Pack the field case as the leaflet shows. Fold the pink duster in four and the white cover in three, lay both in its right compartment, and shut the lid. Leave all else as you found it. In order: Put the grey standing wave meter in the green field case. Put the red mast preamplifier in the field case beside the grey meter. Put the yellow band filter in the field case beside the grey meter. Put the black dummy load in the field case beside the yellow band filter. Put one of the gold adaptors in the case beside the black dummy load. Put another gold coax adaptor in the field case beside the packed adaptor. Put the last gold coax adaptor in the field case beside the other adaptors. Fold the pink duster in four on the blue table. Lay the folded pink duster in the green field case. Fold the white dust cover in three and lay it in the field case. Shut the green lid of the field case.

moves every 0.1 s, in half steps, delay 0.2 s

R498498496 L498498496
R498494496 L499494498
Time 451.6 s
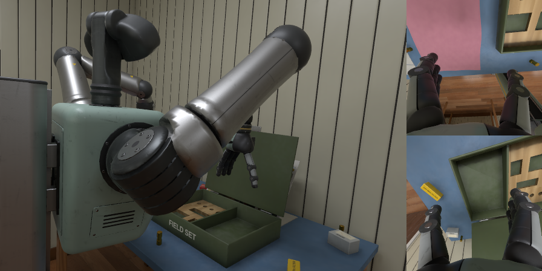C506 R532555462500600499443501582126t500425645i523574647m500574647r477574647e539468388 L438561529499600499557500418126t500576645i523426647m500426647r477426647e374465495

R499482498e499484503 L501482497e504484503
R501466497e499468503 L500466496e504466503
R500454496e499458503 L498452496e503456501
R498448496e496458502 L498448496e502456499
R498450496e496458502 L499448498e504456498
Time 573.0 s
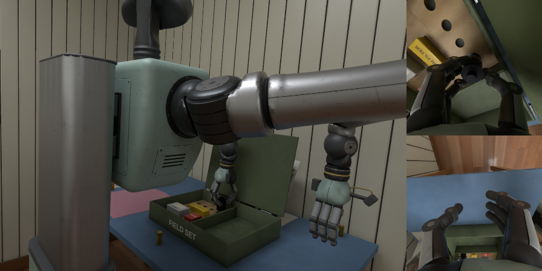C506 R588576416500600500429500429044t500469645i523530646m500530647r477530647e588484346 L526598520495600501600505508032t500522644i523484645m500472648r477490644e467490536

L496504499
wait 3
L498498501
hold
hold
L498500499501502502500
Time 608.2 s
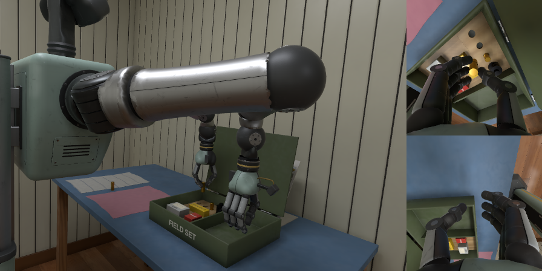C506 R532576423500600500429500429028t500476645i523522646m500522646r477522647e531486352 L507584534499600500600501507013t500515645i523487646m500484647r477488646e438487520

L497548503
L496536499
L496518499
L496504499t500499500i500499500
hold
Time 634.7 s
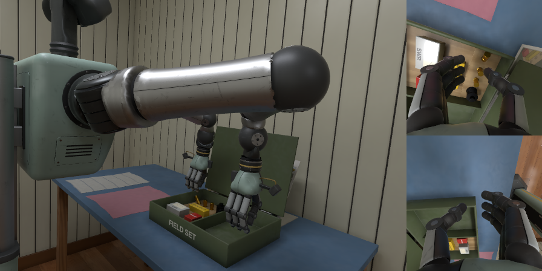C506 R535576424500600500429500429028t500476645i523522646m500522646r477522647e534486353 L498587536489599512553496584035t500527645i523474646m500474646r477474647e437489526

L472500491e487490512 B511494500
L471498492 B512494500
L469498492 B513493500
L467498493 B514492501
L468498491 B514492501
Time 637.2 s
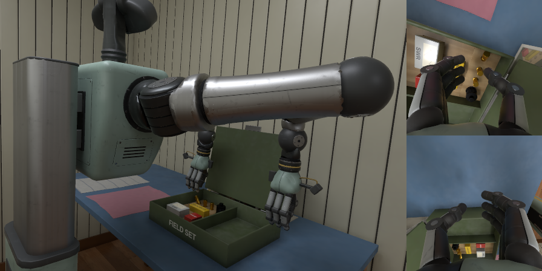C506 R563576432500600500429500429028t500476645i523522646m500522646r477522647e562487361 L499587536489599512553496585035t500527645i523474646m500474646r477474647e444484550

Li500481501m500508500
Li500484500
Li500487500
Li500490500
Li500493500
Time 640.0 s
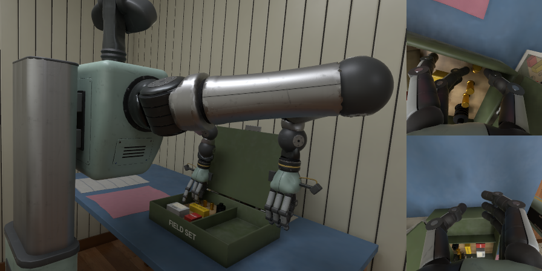C506 R563576432500600500429500429028t500476645i523522646m500522646r477522647e562486361 L500603544488599511554497584026t500527645i523427647m500484646r477469647e448492549

L496504501
hold
hold
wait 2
L496498499
hold
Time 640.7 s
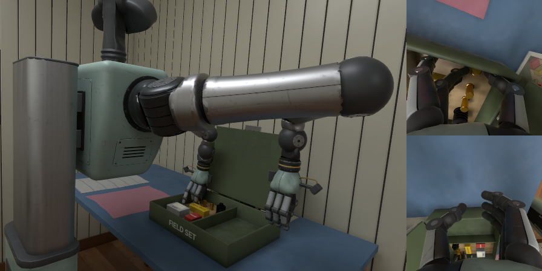C506 R563576432500600500429500429028t500476645i523522646m500522646r477522647e562487361 L499605544488599511554497584026t500527645i523427647m500484646r477469647e447493549

hold
hold
Lt500494500m500503501
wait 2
Lm500504500
Lm500504500
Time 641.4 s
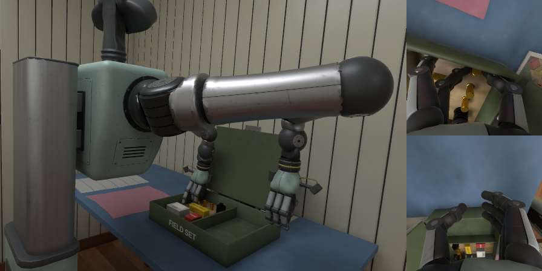C506 R563576432500600500429500429028t500476645i523522646m500522646r477522647e562487361 L499605544488599511554497584018t500523645i523427647m500486647r477469647e447493549

Lm500504500
Lm500504499
Lm500505499
Lt500499500m500506498
Lt500498500m500507498
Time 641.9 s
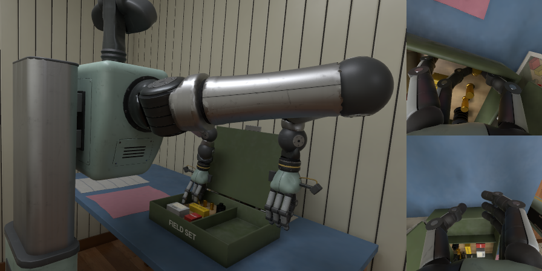C506 R563576432500600500429500429028t500476645i523522646m500522646r477522647e562487361 L499605544488599511554497584014t500522645i523427647m500490647r477469647e447493549

Lt500497499
Lt500496499r500499500
Lt500495498m500505498
L498496499501500502500t500494498m500504498
L497496497504500505500
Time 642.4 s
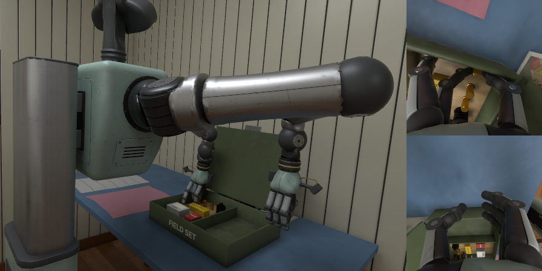C506 R563576432500600500429500429028t500476645i523522646m500522646r477522647e562487361 L499605544488599511554497584012t500522645i523427647m500492647r477469647e447493549

L497494497507502510500
L499494496510504514500
L499496496513506515500
L500496494515508516500e553498453
L500498494515508516500t500501501m500503499e559492444
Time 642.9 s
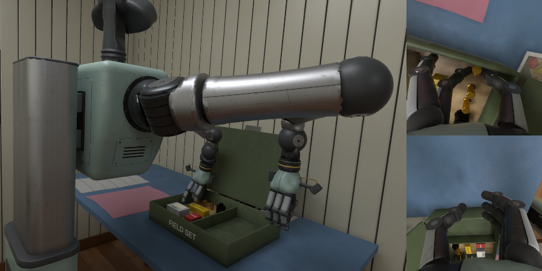C506 R563576432500600500429500429028t500476645i523522646m500522646r477522647e562487361 L499603544479596519556497583012t500520645i523427647m500490647r477469647e455493543

L499500496515508515500t500502501m500504498
L499500496510508512500t500502501m500505498r500495501
L497502497507506509500m500506498r500493501
Lt500499500m500506498
Lt500497498
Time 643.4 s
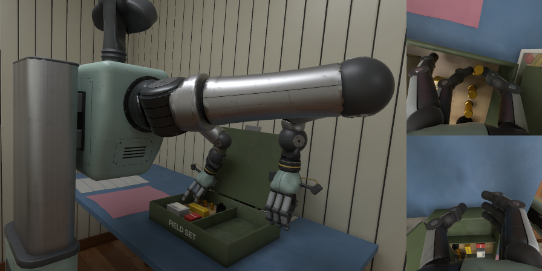C506 R563576432500600500429500429028t500476645i523522646m500522646r477522647e562486361 L500603543469590530562496578013t500524646i523427647m500492647r477472646e465493533

hold
hold
hold
hold
hold
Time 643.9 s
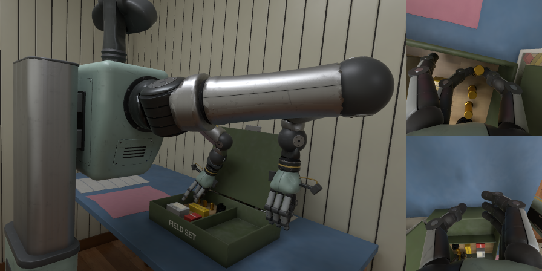C506 R563576432500600500429500429028t500476645i523522646m500522646r477522647e562486361 L500603543469590530562496578013t500523645i523427647m500493647r477471647e466493533

L493504496500496500500
L492504494498492501500
L494504493498494501500
hold
hold
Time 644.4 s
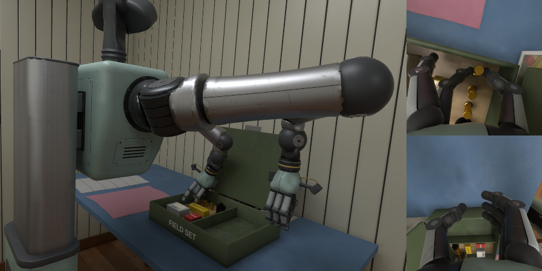C506 R563576432500600500429500429028t500476645i523522646m500522646r477522647e562487361 L500603543467590528559497581013t500523645i523427647m500493647r477472647e466494532

hold
hold
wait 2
L493502498
L493504498
L493506498
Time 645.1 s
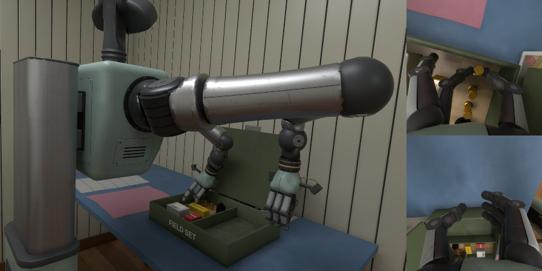C506 R563576432500600500429500429028t500476645i523522646m500522646r477522647e562487361 L500603543467590528559497581013t500523645i523427647m500493647r477472647e466494532

L494506495
L494506495
L494508495t500496500m500499500r500495500
Lt500494500m500498500r500494501
Lm500498500r500493501
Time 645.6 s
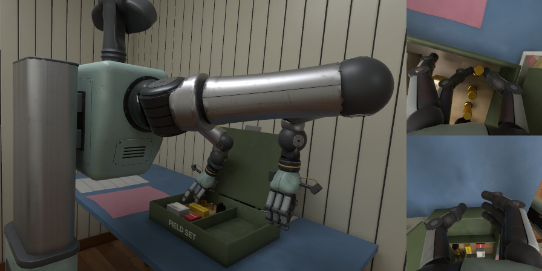C506 R563576432500600500429500429028t500476645i523522646m500522646r477522647e562486361 L500603543467590527558497581013t500523645i523427647m500492647r477472646e466494532

Lt500494500m500500499
Lm500504498
Lt500497499m500506498
hold
hold
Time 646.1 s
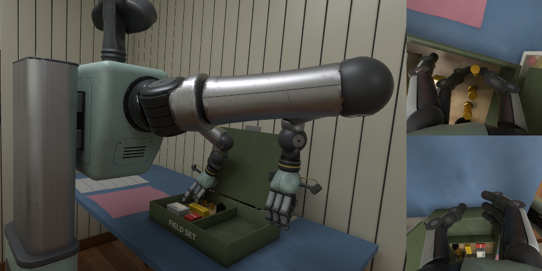C506 R563576432500600500429500429028t500476645i523522646m500522646r477522647e562487361 L500604543467590527559497581013t500520646i523427647m500489647r477472646e466494532

L495506497
L497506497
L498506499
L499506498
hold
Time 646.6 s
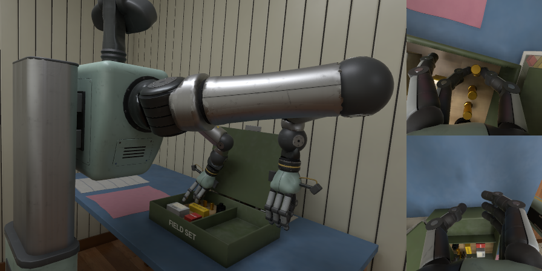C506 R563576432500600500429500429028t500476645i523522646m500522646r477522647e562487361 L500604543467590527559497581013t500520645i523427647m500489647r477472646e466494532

hold
hold
Lt500506500m500497500r500496501
Lt500504499r500495501
Lr500494501
Lt500506500m500497500
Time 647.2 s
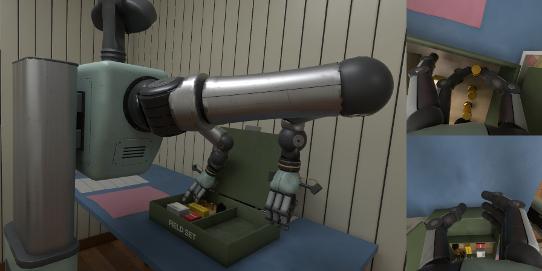C506 R563576432500600500429500429028t500476645i523522646m500522646r477522647e562487361 L500604543466590528559497581017t500523645i523427647m500488647r477471646e466495532

Lt500507500m500499500r500493501
hold
Lt500503500
Lr500494501
hold
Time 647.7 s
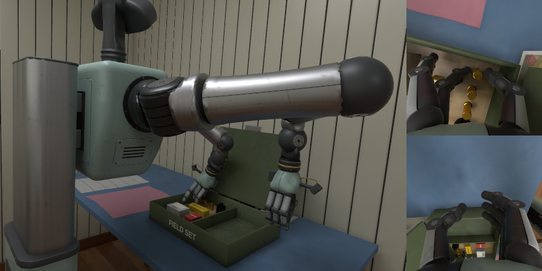C506 R563576432500600500429500429028t500476645i523522646m500522646r477522647e562487361 L500604543466590528559497581026t500530645i523427647m500486647r477471646e466495532

hold
L497490497r500491502
L497474497r500490502e501474496
L495462497r500491502e498456494
L493458496r500498501e496456495
L490448493r500505500e491454498
L484440488498500499500r500507499e487440498
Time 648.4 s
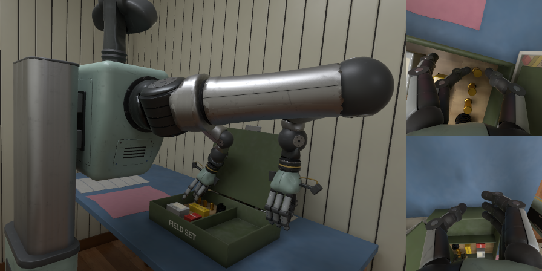C506 R563576432500600500429500429028t500476645i523522646m500522646r477522647e562487361 L500598542467590528559496581026t500530645i523427647m500486647r477461648e466487531

L479446485491498490500e462438521
L475452484484494482500r500503499
L472456483479492477500r500502499
L472458483476494476500
L477466484480496481500
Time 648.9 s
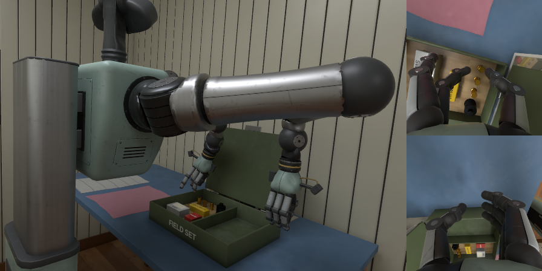C506 R563576432500600500429500429028t500476645i523522646m500522646r477522647e562486361 L496584539475595520556497583026t500530645i523427647m500486647r477468647e452472540

L484476488486496487500e447500534
L492486494e469506521
L498496499497498497500
hold
L496500499500500500500
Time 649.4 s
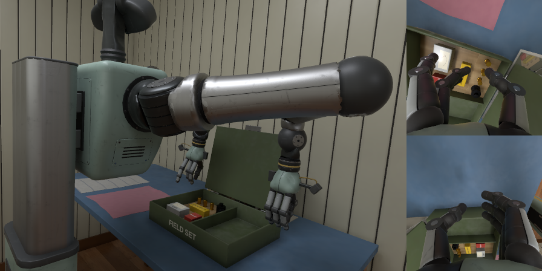C506 R563576432500600500429500429028t500476645i523522646m500522646r477522647e562487361 L492578535488599507553501585026t500530645i523427647m500486647r477469647e438470549

L496498499i500499500m500499499r500499500
Lt500507502i500495498m500491502r500490502
Lt500522505i500486493m500472505r500469502
Lt500537503i500486493m500453503r500446493
Lt500536499i500479486m500451497r500441481
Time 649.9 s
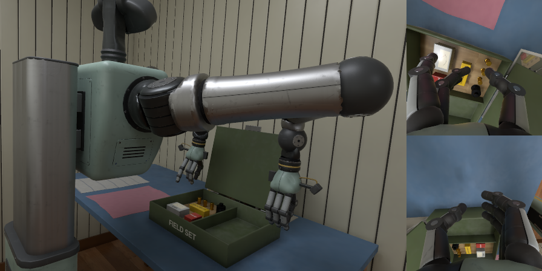C506 R563576432500600500429500429028t500476645i523522646m500522646r477522647e562487361 L492578535488599507553501585034t500533646i523424646m500481648r477463648e438470549

Lt500529495i500484489m500466494r500461483
Lt500517495i500487490
Li500494495r500492494
Lt500504498i500497497
Ri500501501r500501500
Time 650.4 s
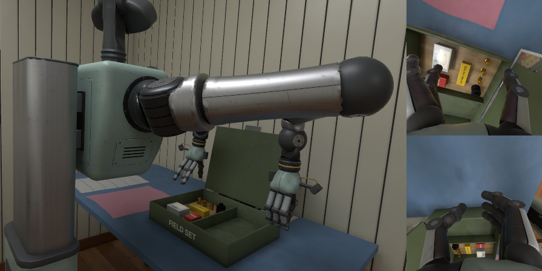C506 R563576432500600500429500429028t500476645i523522646m500522646r477522647e562487361 L492578535488599507553501585126t500573646i523400631m500428647r477401632e438470549

Rt500493503i500512503m500508503r500512503 Lt500501500m500499500
Rt500476506i500537503m500524505r500537503 Lr500498498
Rt500462503i500564492m500541502r500563492
Rt500458498i500560485m500543497r500560485 Li500500501
Rt500469496i500539484r500539484
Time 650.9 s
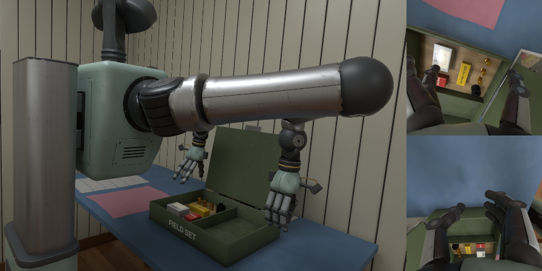C506 R563576432500600500429500429055t500464649i523545651m500537651r477545651e562487361 L492578535488599507553501585126t500576645i523398629m500426646r477399631e438470549

Rr500518489
Rt500489497i500511492r500512491
Rt500494498i500509493r500508494
Ri500506495
Rr500503498 B497506500
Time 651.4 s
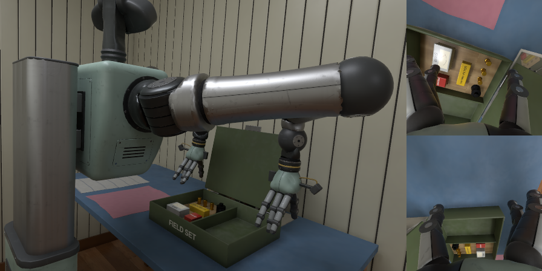C506 R563576432500600500429500429126t500427646i523599633m500573647r477599632e562487361 L492578535488599507553501585126t500576645i523398629m500426646r477399631e438470549

B493517500
B488528501
B483538501
B479548502
B477554502
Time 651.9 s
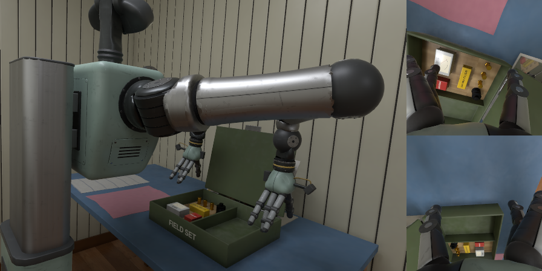C506 R555576435499600500429500429126t500424645i523602629m500573647r477603629e551486366 L484578538487599507553501585126t500576645i523398630m500426646r477399631e426470553

B475558501
B475557501
B475557502
B477552502
B480546501
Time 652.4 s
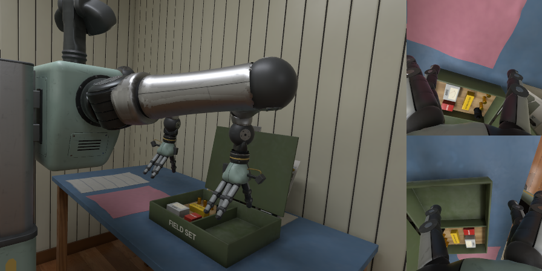C506 R523576448500600500430500429126t500424645i523603629m500573647r477603629e520487379 L452578551488599507553501585126t500576645i523398630m500426646r477399631e395470565

B484538501
B488528501
B492517501
hold
hold
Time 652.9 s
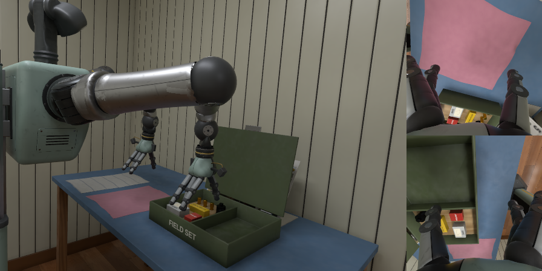C506 R501575458500600500430500428126t500424645i523603629m500573647r477603629e502487387 L430578560488599506552501585126t500576645i523398630m500426646r477399631e376470573

hold
hold
hold
hold
hold
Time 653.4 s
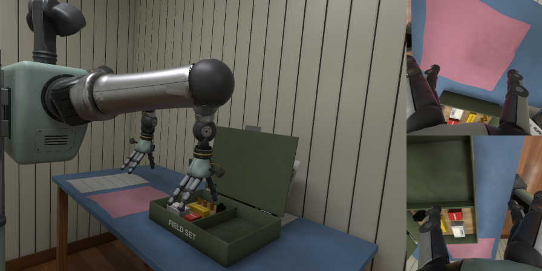C506 R502576457500600500430500428126t500424645i523603629m500573647r477603629e501487387 L430578560488599507552501585126t500576645i523398630m500426646r477399631e376470573

hold
hold
R478500512500508500500t500503500m500498500 L504504505500514500500t500497500m500503500r500499499
R455502527500518500500t500506500m500494500 L509510512500530500500t500494500m500506500
R437506542498526499500t500509500m500491500e516470564 L514516519499542498500t500491500m500509500
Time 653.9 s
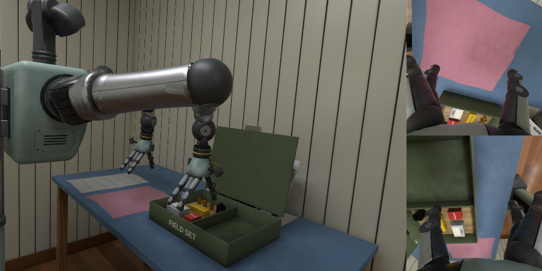C506 R501576458500600500429500429126t500424645i523603629m500573647r477603629e502486388 L430578560488599507553501585126t500576645i523398630m500426646r477399631e376470573

R421510553498532499500t500510500m500490500e516462589 L518518522499552498500t500490500m500510500r500498498
R412508557498536499500t500510500m500490500e514472604 L521520525499560498500t500490499m500510500
R406510559498540501500t500508500m500490500e512484613 L525522524499564498500t500492499m500511500e512514497
R405512561498542501500t500507499m500489499e504490621 L525522524499564498500t500494500m500511500e507524504
R403512564498542501500t500506499m500489499e496492628 L523520525499564498500t500494500m500511500
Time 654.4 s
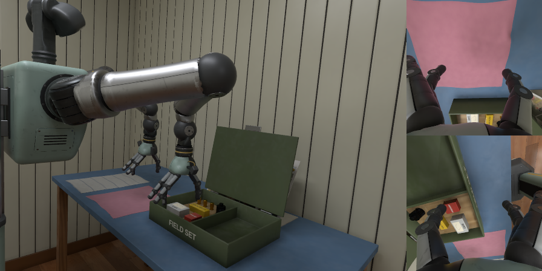C506 R482578471501600498412500452104t500438646i523603629m500559647r477603629e505479412 L436583566492599510586501551104t500562645i523398630m500440647r477400631e380472571

R403512562498542501500t500506500m500489500 L521522525499564498500t500493500m500511500e504520505
R403510562498542501500t500507500m500489501 L524522527501564498500t500492500m500511500e501530510
R403510564498542501500t500508500m500489501 L526522526499564498500t500492500m500511500e504530507
R405512563498542501500t500509500m500495500 L524522527499564498500t500491500m500505500e505528505
R409516562498540501500t500509500m500496500e448508614 L524522527499564498500t500491500m500504500e505528505
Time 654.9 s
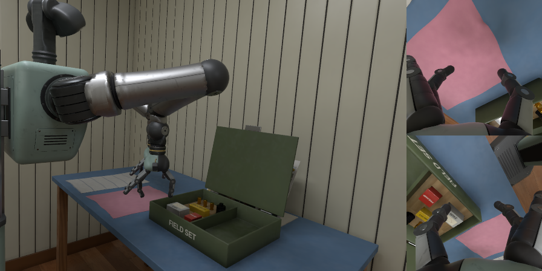C506 R456582488500600496401500489079t500446645i523603629m500543647r477603629e500479447 L443590573500599512600501493078t500554645i523398630m500457647r477400631e381478573

R412518566498540501500t500509500e440502608 L523522525500562500500t500491500e505534505
R413522569498542501500t500509500e438514598 L523520523500560500500t500491500m500502500e509530502
R415526569499542502500t500501500i500499501m500493499r500499501e440532585 L522518521499554498500t500499499m500507499r500498498e508528500
R415526569499542502500t500512498i500495504m500477494r500497503 L519512516501544498500t500488498i500502502m500523495r500501500e508524500
R418526570499540502500t500502500i500501500m500501500r500499500 L511510511502530499500t500498500i500500499m500499500r500497498e504520501
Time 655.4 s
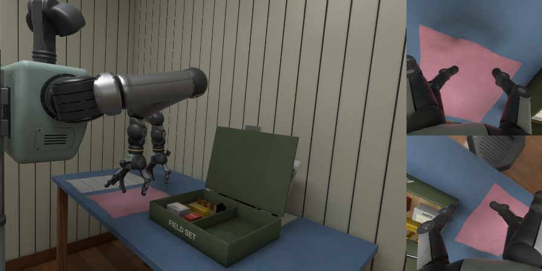C506 R431587506498600493404500528062t500458645i523603629m500537647r477603629e484483475 L450596580506599508580500440061t500542645i523398630m500462647r477400631e382485574

R418526570501540502500t500502500m500507501 L505504505500516500500t500498500m500493501r500497498e506512498
R419526568501540502500r500502498 Li500498498r500497498
R424524562500538500500i500501499r500502498 Li500498498r500497497
R434520555500532500500
R448516543501526502500 Lr500497497
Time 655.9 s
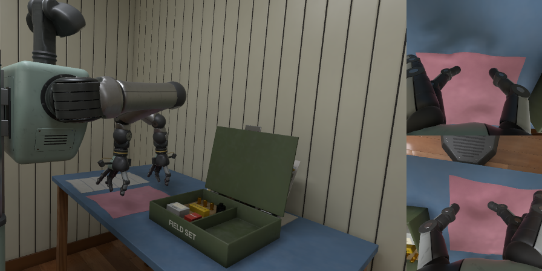C506 R409595525494600492421500562056t500462645i523602629m500536647r477599632e465493492 L453598583508599507566500425056t500538645i523401632m500464646r477399631e382487574

R464512528501518502500
R483504513502510501500r500503498 Li500497498
hold
Rr500504496 Li500496496
hold
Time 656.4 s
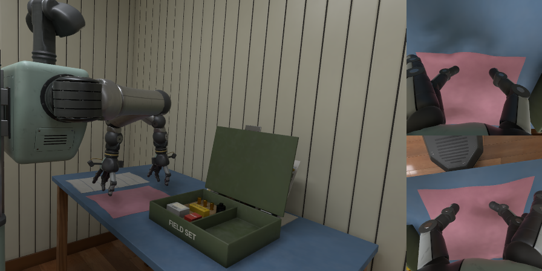C506 R398598534492599493434500575057t500461645i523602629m500536647r477599632e457498497 L452598583508599507567500425057t500538645i523401632m500463646r477400631e382487574

hold
R499500498
hold
hold
hold
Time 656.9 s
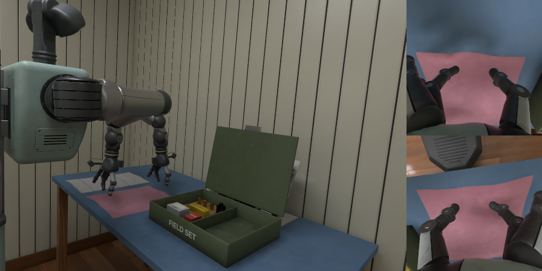C506 R398598534492599493434500575057t500461645i523602629m500536647r477602629e457498497 L452598583508599507567500425057t500538645i523398629m500463646r477400631e382487574

hold
hold
R503498495 L501498496
hold
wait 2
R501516496499498498500 L495514495
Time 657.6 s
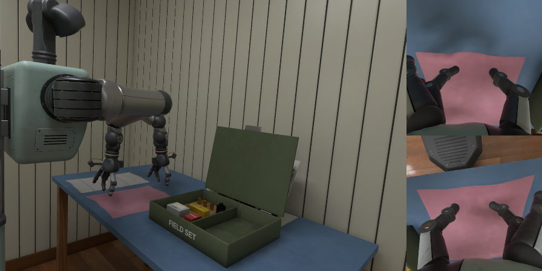C506 R398598534492599493434500575057t500461645i523602629m500536647r477602629e458498497 L453598582508599507567500425057t500538645i523397629m500463646r477400631e383487574

R503534495499496498500 L491532496500498500500
R503540497 L489540497500496500500
R503538497500498500500e493518504 L491536498499496498500
R501534498500498500500 L493534498
R499528496 L498528499
